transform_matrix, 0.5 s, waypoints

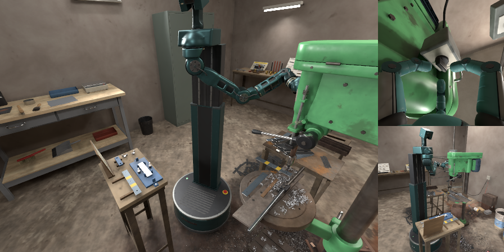R 3 632 1284, 58 76 31, -54 7 84, 40, tips 0 -29 137, 25 14 136, -24 14 136. Base. Camera 982 445 1503, -77 -43 -47, -46 88 -4
matrix: -0.612 -0.542 0.576 0.003 0.651 0.069 0.756 0.632 -0.449 0.838 0.310 1.284; gripper: 0.040; thumb: 0.000 -0.029 0.137; index: 0.025 0.014 0.136; middle: -0.024 0.014 0.136
base: 0.000 0.000 0.000

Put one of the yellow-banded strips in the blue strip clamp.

matrix: -0.613 -0.538 0.579 -0.008 0.653 0.068 0.754 0.615 -0.445 0.840 0.309 1.277; gripper: 0.034; thumb: 0.000 -0.026 0.137; index: 0.023 0.013 0.136; middle: -0.022 0.013 0.136
